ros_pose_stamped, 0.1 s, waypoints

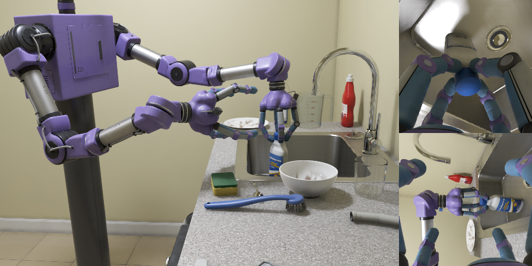R 753 -93 182, 62 78 -13, -50 25 -83, 158, tips 0 -89 178, 89 0 179, 0 89 179, -89 0 179. L 807 202 26, 10 -10 -99, 94 35 6, 31, tips 0 23 178, 21 -1 178, 0 -28 178, -32 0 177. Camera 1146 -1214 444, -42 87 -26, 91 42 -4
right_pose: {position: {x: 0.7533, y: -0.0931, z: 0.1823}, orientation: {x: -0.610, y: 0.439, z: -0.031, w: 0.659}}
right_gripper: {position: 0.1578}
right_thumb: {thumb_x: 0.0000, thumb_y: -0.0885, thumb_z: 0.1783}
right_index: {index_x: 0.0890, index_y: -0.0004, index_z: 0.1787}
right_middle: {middle_x: 0.0000, middle_y: 0.0889, middle_z: 0.1785}
right_ring: {ring_x: -0.0888, ring_y: 0.0000, ring_z: 0.1786}
left_pose: {position: {x: 0.8069, y: 0.2016, z: 0.0257}, orientation: {x: 0.572, y: 0.817, z: -0.013, w: 0.069}}
left_gripper: {position: 0.0315}
left_thumb: {thumb_x: 0.0000, thumb_y: 0.0228, thumb_z: 0.1778}
left_index: {index_x: 0.0207, index_y: -0.0006, index_z: 0.1779}
left_middle: {middle_x: 0.0001, middle_y: -0.0283, middle_z: 0.1778}
left_ring: {ring_x: -0.0316, ring_y: 0.0000, ring_z: 0.1774}

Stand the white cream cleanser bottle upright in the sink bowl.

right_pose: {position: {x: 0.7535, y: -0.0929, z: 0.1822}, orientation: {x: -0.610, y: 0.441, z: -0.032, w: 0.658}}
right_gripper: {position: 0.1574}
right_index: {index_x: 0.0899, index_y: -0.0001, index_z: 0.1787}
right_middle: {middle_x: 0.0001, middle_y: 0.0885, middle_z: 0.1786}
right_ring: {ring_x: -0.0884, ring_y: -0.0001, ring_z: 0.1787}
left_pose: {position: {x: 0.8067, y: 0.2015, z: 0.0256}, orientation: {x: 0.571, y: 0.818, z: -0.015, w: 0.070}}
left_gripper: {position: 0.0167}
left_thumb: {thumb_x: 0.0010, thumb_y: 0.0079, thumb_z: 0.1699}
left_index: {index_x: -0.0033, index_y: -0.0016, index_z: 0.1629}
left_middle: {middle_x: -0.0009, middle_y: -0.0033, middle_z: 0.1638}
left_ring: {ring_x: -0.0087, ring_y: -0.0021, ring_z: 0.1665}
